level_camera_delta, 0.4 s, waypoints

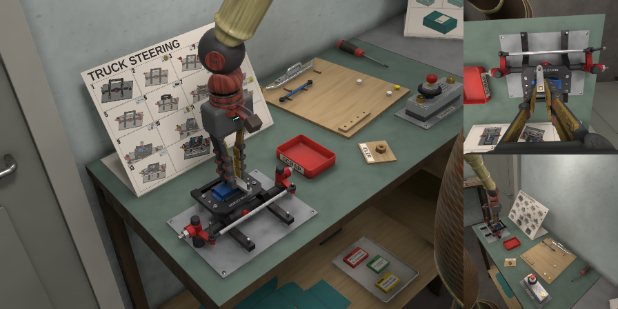R -42 646 775, 1 100 0, -78 0 -62, 17. Base. Camera 1621, -4 61 79, 100 7 0

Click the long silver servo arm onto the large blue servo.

R500499500500500500515 B500500500
